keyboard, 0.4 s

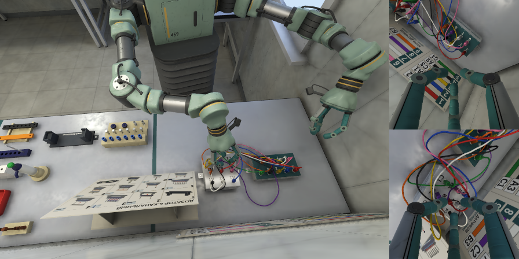R 112 623 194, 27 90 -34, 18 -40 -90, 30, tips 0 -23 147, 20 11 146, -20 11 146. L 429 539 265, -22 79 -57, 30 61 73, 28, tips 0 22 146, 19 -11 146, -20 -11 146. Base. Camera 777, 0 89 45, 100 0 0

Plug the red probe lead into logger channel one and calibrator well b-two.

R> d12 w3 i11 e9 l2 z17 thumb 0 -6 0 index 5 3 0 middle -5 3 0
